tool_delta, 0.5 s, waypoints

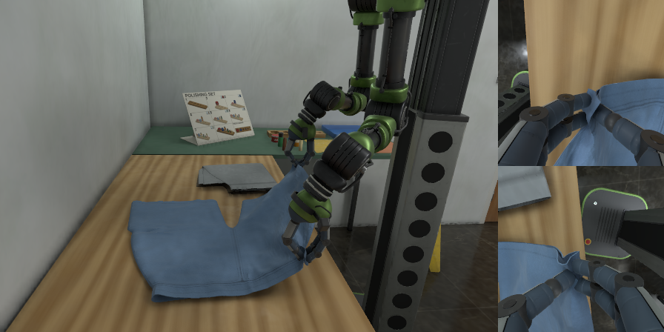R 190 359 1061, 5 100 0, 99 -5 10, 0, tips 0 -14 143, 12 -1 145, -12 -1 145. L 151 424 631, 8 100 1, -99 8 -10, 0, tips 0 19 143, 12 2 145, -12 2 144. Base. Camera 1312, 1 33 94, 100 -4 0

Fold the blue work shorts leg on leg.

R500514449495500500500t500518491i500486492m500486492 L499470473508500499500t500481492i500514493m500514492
